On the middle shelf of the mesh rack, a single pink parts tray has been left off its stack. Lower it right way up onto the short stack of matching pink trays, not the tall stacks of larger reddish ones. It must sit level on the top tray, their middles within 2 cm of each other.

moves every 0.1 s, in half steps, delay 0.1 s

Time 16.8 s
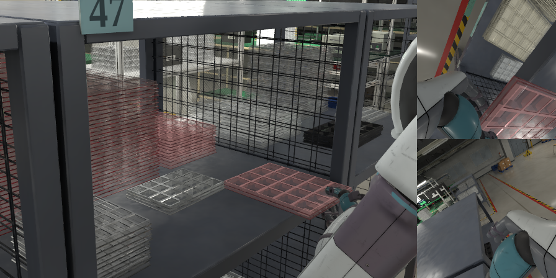C517 R602483545459553575590509543119t521486652i530630654m506630655e706431501 L581629530467496594501400497023t521467654i529423655m506423655e528634405

Lt500494500i500506500m500506500
Lt500494500i500506500m500506500
Lt500494500i500506500m500506500
Lt501487496i500508497m500504498
Lt503474490i500515493m500507495
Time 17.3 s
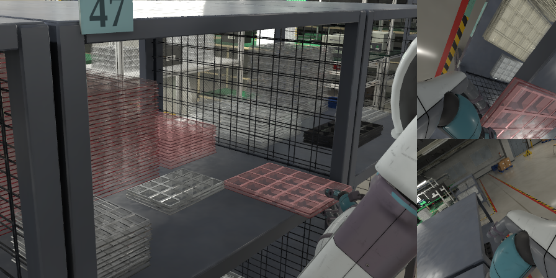C517 R602483545459553575590509543119t521486652i530630654m506630655e706431501 L581629530467496594501400497015t521463654i529428655m506428655e528634405

Lt504463485i500521490m500510494
Lt504465486
Li499523491m501512495
hold
Li498523490
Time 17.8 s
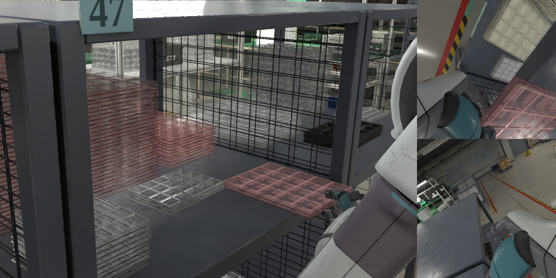C517 R602483545459553575590509543119t521486652i530630654m506630655e706431501 L581629530467497594501400497013t522461653i532428655m506428655e528634405

hold
L500498500
L500488500
L500474500
L499454502
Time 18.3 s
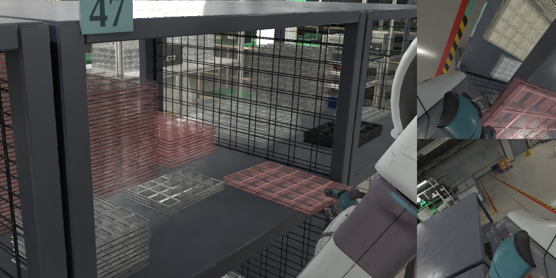C517 R602483545459553575590509543119t521486652i530630654m506630655e706431501 L581625530467497595501400497013t522461653i533429655m506427655e528634406

L497440503
L495442507
L492452508
L493472506
L497490501
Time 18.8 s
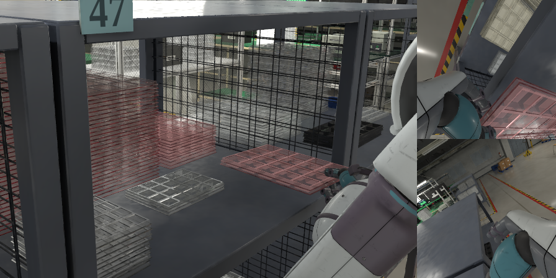C517 R602483545459553575590509543119t521486652i530630654m506630655e706431501 L580613531468497595501400497013t522462653i533429655m506427655e528632413

hold
hold
L494482508
L484466517501498498500
L468454530
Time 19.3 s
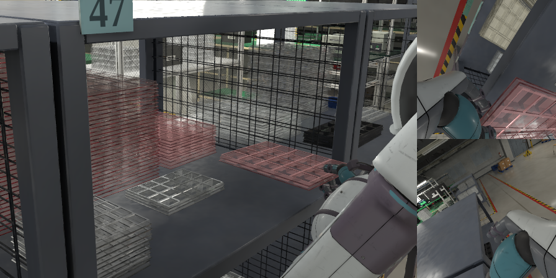C517 R602483545459553575590509543119t521486652i530630654m506630655e706431501 L577609534467497594500400497013t522462653i533429655m506427655e527631416

L454452541503498499500
L440452555503498499500t504465486m500513494
L432458562
L429468565501500498500e471472527
L426476566e473474521
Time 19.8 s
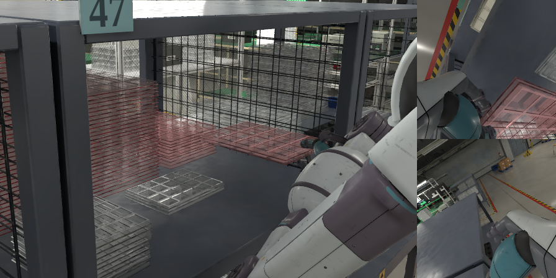C517 R602483545459553575590509543119t521486652i530630654m506630655e706431501 L560598549466497594498400496013t522462653i533429655m506428655e520623424

L425486568503498499500
L423494567
L423500567t505465486i495523489
L423500567
L425500568e479472519
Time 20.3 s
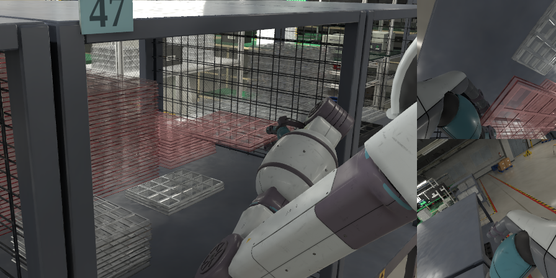C517 R602483545459553575590509543119t521486652i530630654m506630655e706431501 L540597568464496593498400495012t523462653i524428654m505431653e513615430

L423500569i505522491m501508496e482474521
L424502570e483472523
L423502569501500498500t503465486e483468525
L423504567t501465486i502524490e485468526
L424506565e488468528
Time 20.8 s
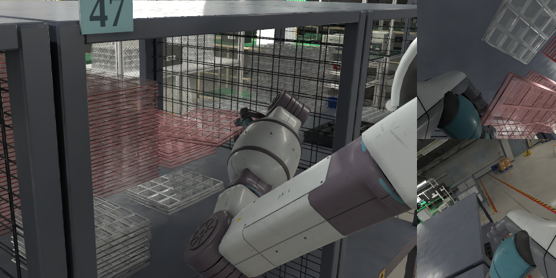C517 R602483545459553575590509543119t521486652i530630654m506630655e706431501 L522597585464496593497400494013t524461653i529427655m506430654e509607437

L429510563e490470528
L435512559e493472527
L444514550e496476524
L452512540e498478521
L462510532e499484517
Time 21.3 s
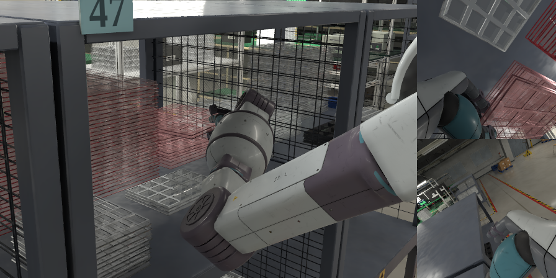C517 R602483545459553575590509542119t521486652i530630654m506630655e706431501 L504600601464496593497400494013t523461653i532428655m506429654e508600444

L472510525e501488513
L482508516e501492509
L489504511e499494506
Le499498502
L498500499i497524489
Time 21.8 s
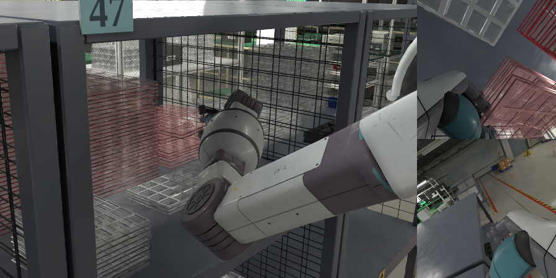C517 R602483545459553575590509543119t521486652i530630654m506630655e706431501 L501601604464496593497400494013t523461653i532428655m506429654e508598446

hold
hold
L500502500i501523490m501511495
L502506501
L501510503
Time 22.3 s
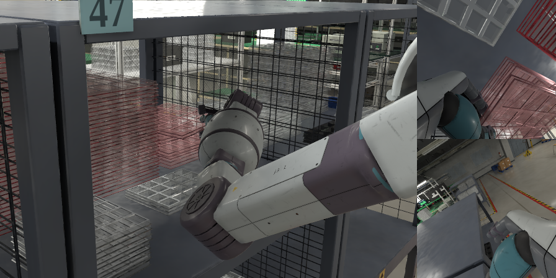C517 R602483545459553575590509543119t521486652i530630654m506630655e706431501 L501602604464496593497400494013t522461653i528428654m506429654e508598446

L501512503
L502512501
L502512501
L502510501
L500510500
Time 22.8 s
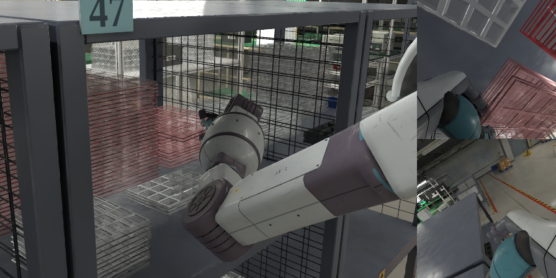C517 R602483545459553575590509543119t521486652i530630654m506630655e706431501 L501605605464496593498400494013t521461653i528428654m507428654e509599446

L500510500
L500508500
hold
hold
Lt504470489i501521491m500511495
Lt502486496i500510497m500505498
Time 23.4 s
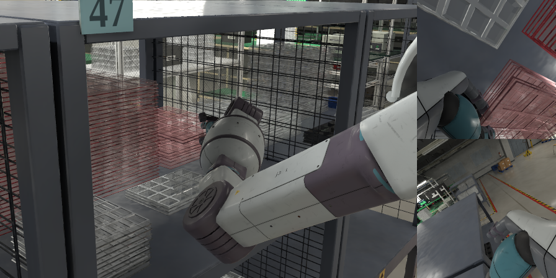C517 R602483545459553575590509543119t521486652i530630654m506630655e706431501 L501606605464496593498400494013t520461653i529428654m507427655e509599446

Lt499500500i499500500m500501500
Lt499500500i499499500m500499500
Lt500500499i499499500
Li500499500m500499500
Lt500501500i499498500m500498500
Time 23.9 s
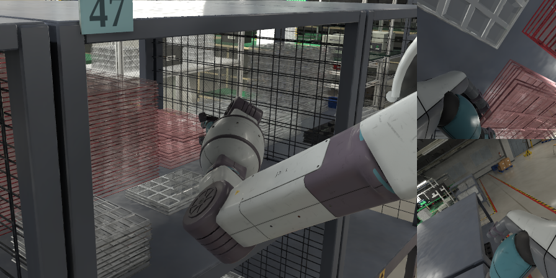C517 R602483545459553575590509543119t521486652i530630654m506630655e706431501 L501606605464496593497400494018t520464653i528426655m507425655e509599446

Lt501504500i500493500m500493500
Lt501507500i501490499m500489499
Lt501505500i501492500m500492500
Lt501501500i501496500m499497500
hold
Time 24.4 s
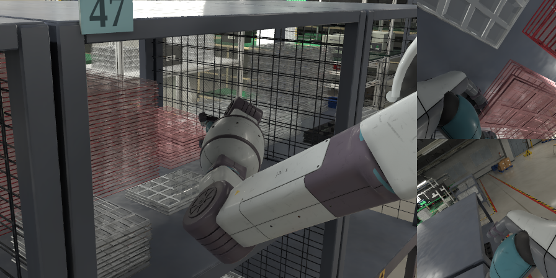C517 R602483545459553575590509543119t521486652i530630654m506630655e706431501 L501606605464496593497400494033t521469653i529416655m506415655e509600446

hold
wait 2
L504500495
L513500490
L522500485
L526500481
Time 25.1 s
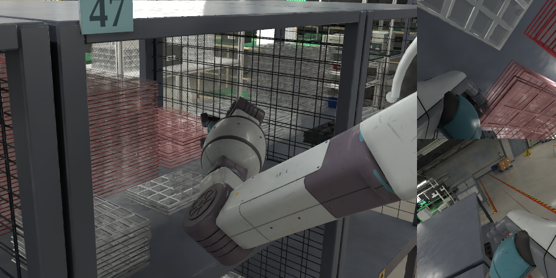C517 R602483545459553575590509543119t521486652i530630654m506630655e706431501 L504606602464496593497400494032t521468653i529416655m506416655e509601445

L528498480500498500500e510518491
L528492480500494500500
L525480487500492500500
L517472492500490500500
L508470497500492500500
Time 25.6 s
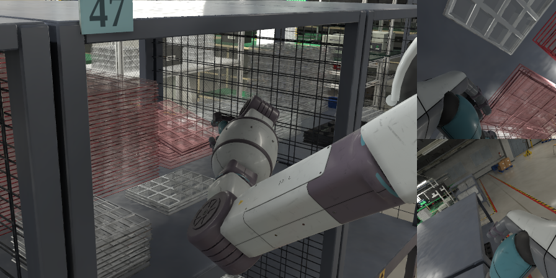C517 R602483545459553575590509543119t521486652i530630654m506630655e706431501 L510602598459496591498400495032t521468653i529416655m506416655e511603444

L501474503
L493482506
L490492509
L489498511
L488500512
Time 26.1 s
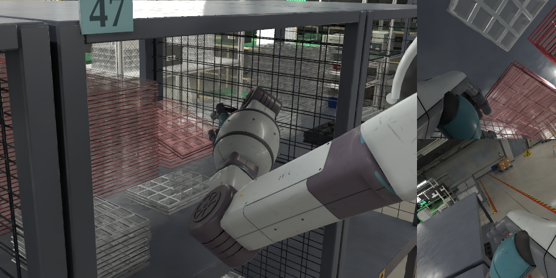C517 R602483545459553575590509543119t521486652i530630654m506630655e706431501 L508599600458496591498400495032t521468653i529416655m506416655e511601447

L484500513
L481500514
L480500516
L480502516
L482500516
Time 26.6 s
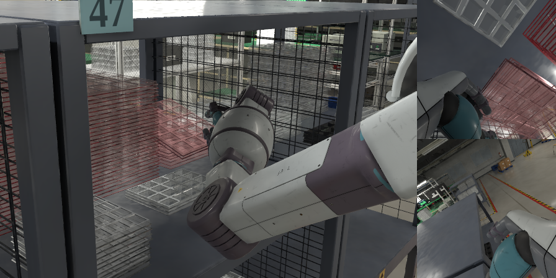C517 R602483545459553575590509543119t521486652i530630654m506630655e706431501 L503599604458496591498400495032t521468653i529416655m506416655e511598449

L480500516
L483498514
L486500512
L492500508
L496500505
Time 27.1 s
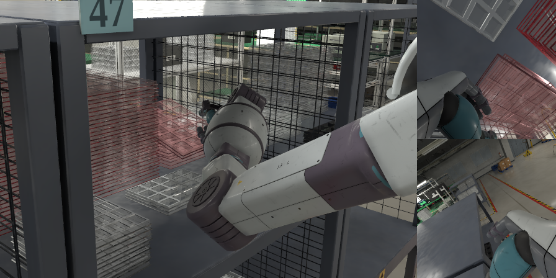C517 R602483545459553575590509543119t521486652i530630654m506630655e706431501 L499599607458496591498400495032t521468653i529416655m506416655e510596451

hold
hold
L498500499
hold
L500500500i500499500m500499500
L512498492t500504500i500495500m500496500e506510496
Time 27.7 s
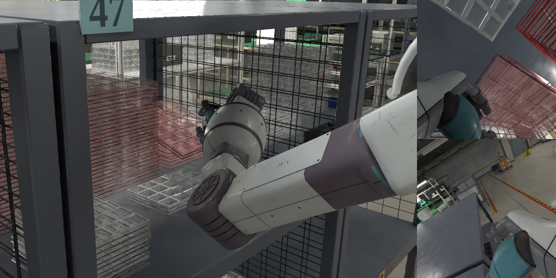C517 R602483545459553575590509543119t521486652i530630654m506630655e706431501 L499599607458496591498400495032t521468653i529416655m506416655e510596451

L527498479t500508500i500492500m500492500
L542494463t500510500i500490500m500490500
L555490452t500511500i500489500m500489500
L562484446t500511500i500489500m500489500
L565482445t500509500i500492500m500491500
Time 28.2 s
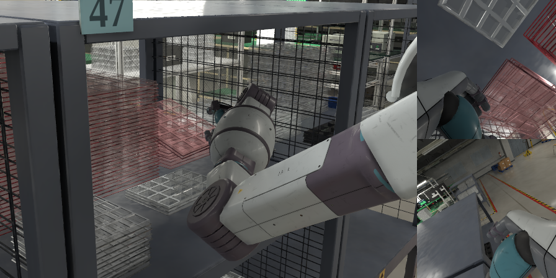C517 R602483545459553575590509543119t521486652i530630654m506630655e706431501 L509597599458496591498400495056t521480653i530403655m505403655e511601446

L558480451e508524482
L549480458e510520487
L538486468
L527486479
L514492487
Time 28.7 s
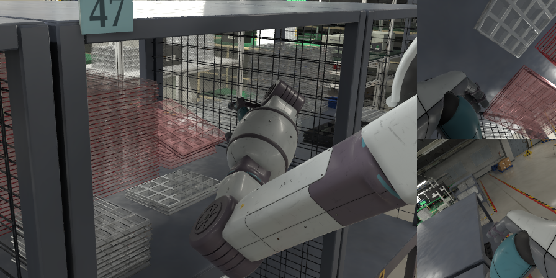C517 R602483545459553575590509543119t521486652i530630654m506630655e706431501 L523592587458496591498400495070t521487653i530397655m505396655e512606442

hold
hold
L489508504500500496500m500501500
L480518507501500494500t500503500i500497500m500497500
L467526510500500489500t500507500i500493500m500494500
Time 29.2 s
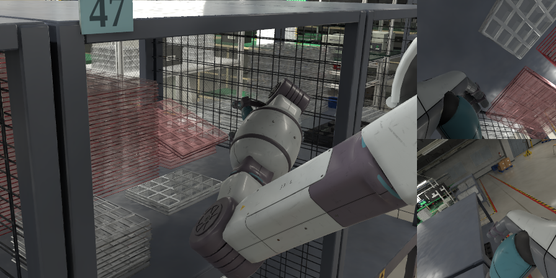C517 R602483545459553575590509543119t521486652i530630654m506630655e706431501 L521593587458497591495400494071t521487653i530397655m505396655e512606441

L462532512499500487500t500510500i500490500m500490500
L461534516500500485500t500511500i500489500m500489500
L462536518500500485500t500509500i500491500m500491500
L462534523501500487500
L466534524500500489500
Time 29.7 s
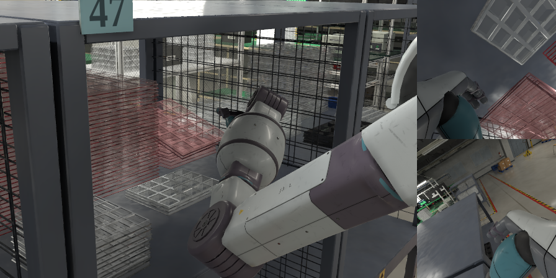C517 R602483545459553575590509543119t521486652i530630654m506630655e706431501 L512601591457502590483402494097t521501653i530383655m505383655e511606440

L470530524e506500507
L475524522
L482520516
L487514510
L494508504
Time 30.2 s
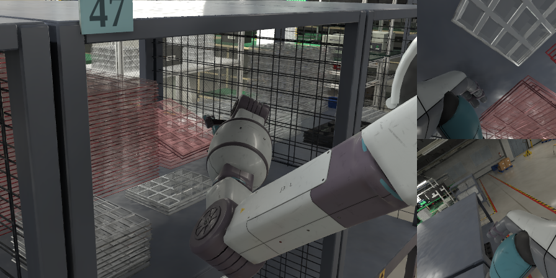C517 R602483545459553575590509543119t521486652i530630654m506630655e706431501 L505609597458503590480402494100t521502653i530382655m505382655e512606442

L497502501
hold
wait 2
L500504500
L500508500
L500510500
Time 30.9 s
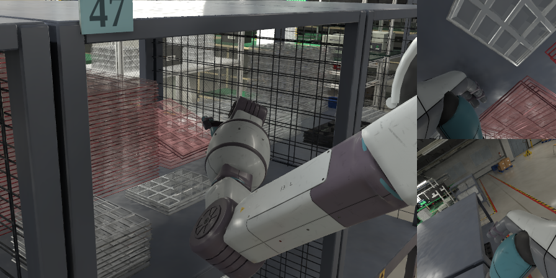C517 R602483545459553575590509543119t521486652i530630654m506630655e706431501 L505609597458503590480402494100t521502653i530382655m505382655e512606442

L500510500
L500510500
L500508500
L500500500
L497500501
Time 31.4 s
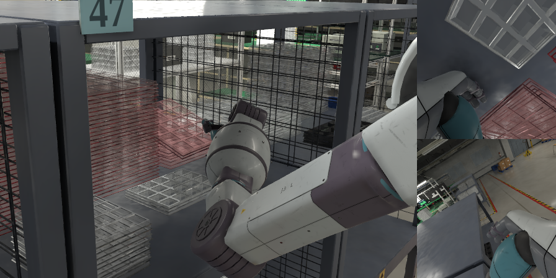C517 R602483545459553575590509543119t521486652i530630654m506630655e706431501 L505611597458504590480402495100t521502653i530382655m505383655e512606442

Lm501498500
hold
L500502500
hold
L499502502m500499499
L492502508
L484502513
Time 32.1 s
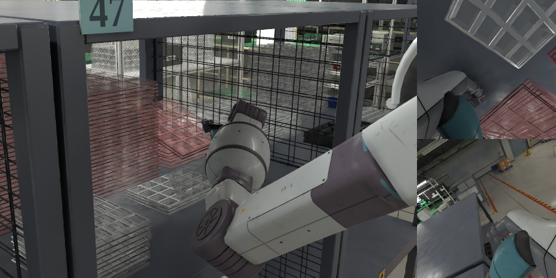C517 R602483545459553575590509543119t521486652i530630654m506630655e706431501 L505611597458504590480402495100t521502653i530382655m506382655e512606442

L480502517
L480502517
L480502517
L482502516
L488502512
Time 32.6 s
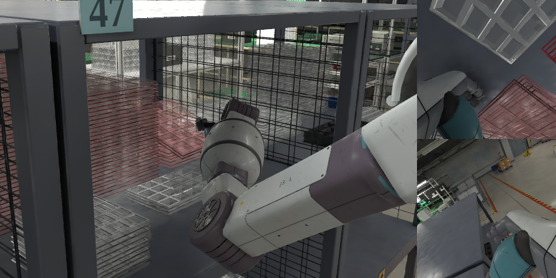C517 R602483545459553575590509543119t521486652i530630654m506630655e706431501 L499611601457504590479402495100t521502653i530382655m506382654e511603445

L492502508
L496502505
hold
Lm501499500
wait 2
L501498503m501499500
L501492503
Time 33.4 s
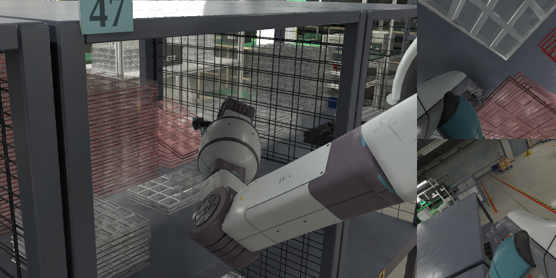C517 R602483545459553575590509543119t521486652i530630654m506630655e706431501 L498611603458504590479402495100t521502653i530382655m506381654e511602446

L503486503501500503500
L506482502499500506500m499500500
L508482501499500513500m499501500
L506486502498500519500
L504488502498500519500
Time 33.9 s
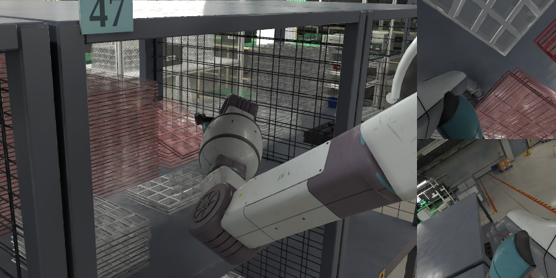C517 R602483545459553575590509543119t521486652i530630654m506630655e706431501 L499607603457501591488401495100t521502653i530382655m506382654e511600447

L504490500498500519500
L505490498499500517500
L504492500498500514500
hold
L502498501501500503500
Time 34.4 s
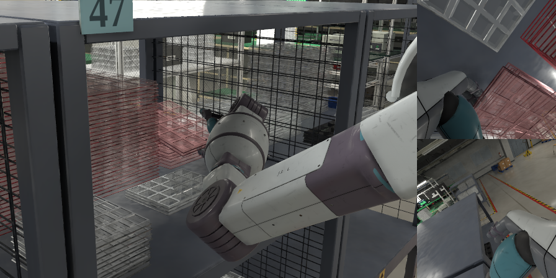C517 R602483545459553575590509543119t521486652i530630654m506630655e706431501 L500605603458496591501400497100t521502653i530382655m506382654e510599448

hold
hold
Lt500497500i500501500m500502500
Lt500494500i500504500m500505500
Lt500491500i500508500m500508500
Lt500490500i500510500m500510500
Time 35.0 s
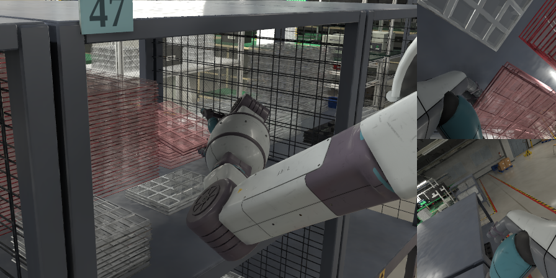C517 R602483545459553575590509543119t521486652i530630654m506630655e706431501 L500604603458496591502400496090t521497653i530386655m506387654e510599448

Lt500489500i500511500m500511500
Lt500488500i500511500m500511500
Lt500489500i500511500m500511500
Lt500490500i500511500m500511500
Lt500491500i500511500m500511500
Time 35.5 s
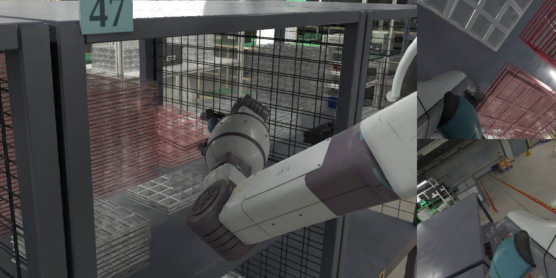C517 R602483545459553575590509543119t521486652i530630654m506630655e706431501 L500604603458496591502400496059t521481653i530402655m506402654e510599448

Lt500491500i500511500m500511500
Lt500492500i500505500m500505500
Lt500498500i500504500m500504500
Lt500498500
Li500503500m500501500
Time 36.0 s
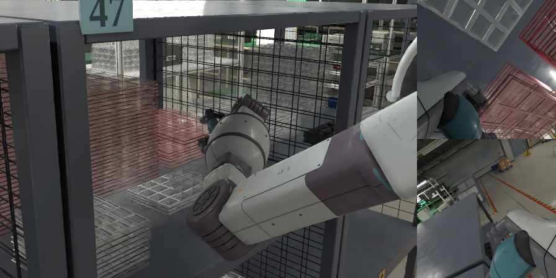C517 R602483545459553575590509543119t521486652i530630654m506630655e706431501 L500604603458496591502400496037t521471653i530414655m506414654e510599448

Lt500492499i500506499m500503500
Lt500499500i501500500m500501500
Li500499500
Lm500499500
Lt500501500i500499500
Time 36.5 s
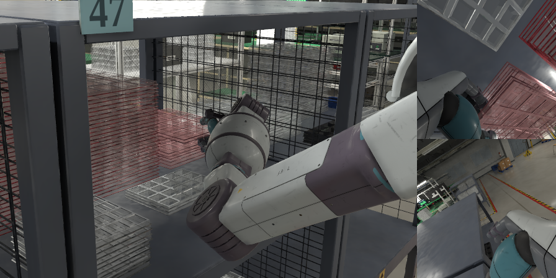C517 R602483545459553575590509543119t521486652i530630654m506630655e706431501 L500604603458496591502400496033t521469653i530416655m506415654e510599448

hold
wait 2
Lt500497500i500503500m500503500
Lt500496500i500505500m500505500
Lt500496500i500505500m500505500
Lt500496500i500505500m500505500
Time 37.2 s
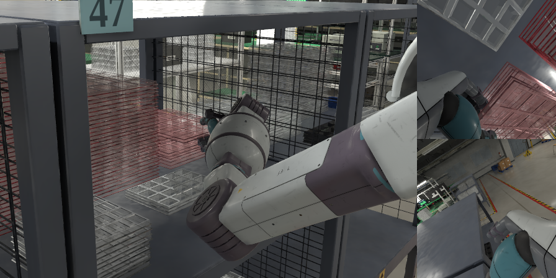C517 R602483545459553575590509543119t521486652i530630654m506630655e706431501 L500604603458496591502400496027t521466653i530419655m506419655e510599448

Li500505500m500505500
Lt500497500i500505500m500505500
Lt500497500i500506500m500505500
Lt500496500i500506500m500505500
Lt500501500i500501500m500506500
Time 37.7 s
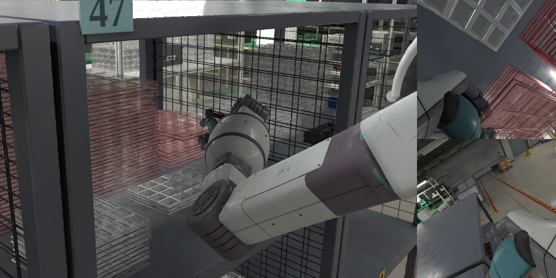C517 R602483545459553575590509543119t521486652i530630654m506630655e706431501 L500604603458496591502400496017t522463653i530426655m506425655e510599448

Lt501490497i500507497m500503498
Lt502476492i499515494m500506496
Lt504464486i499521491m500509494
Lt504467487
Lt504467487i500522491m501511495
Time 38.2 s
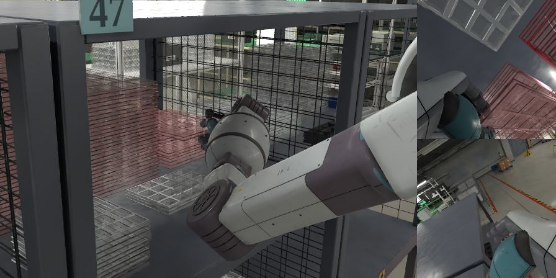C517 R602483545459553575590509543119t521486652i530630654m506630655e706431501 L500605603458496591502400496013t522460652i529427654m505427654e510599448

hold
hold
hold
L501490498
L503478497501500503500
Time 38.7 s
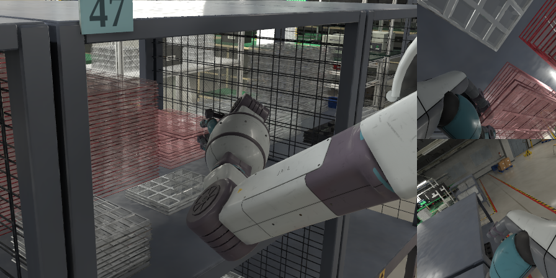C517 R602483545459553575590509543119t521486652i530630654m506630655e706431501 L501604603458496591502400496013t522460653i532427654m506427654e510599448

L504464495505500504500e498500499
L508456492504500506500
L511454489504500506500
L512458492
L509478495
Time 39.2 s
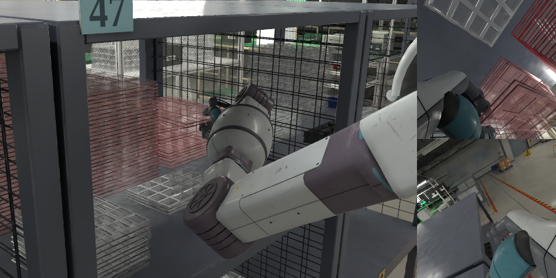C517 R602483545459553575590509543119t521486652i530630654m506630655e706431501 L503593601458492591506400494013t522460653i532428654m506427654e509598448

L503492499
L500500500
L500500500502500501500
hold
L503500499
